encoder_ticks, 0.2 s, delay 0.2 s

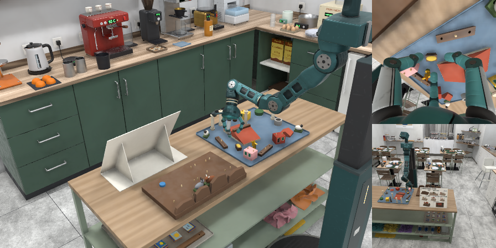R joints -5 33 67 38 -114 78, 521 92 115, -2 -3 -100, 48 -88 2, 51, tips 0 -34 152, 29 17 152, -30 17 152. Torso joints 790. Base. Camera -636 1324 1111, 68 -54 -49, -64 -77 -4
1997,2425,2805,2479,753,2935,51,0,-34,152,29,17,152,-30,17,152,790,0,0,2048

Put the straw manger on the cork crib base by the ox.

2012,2430,2684,2432,766,2840,51,0,-34,152,29,17,152,-30,17,152,790,0,0,2048
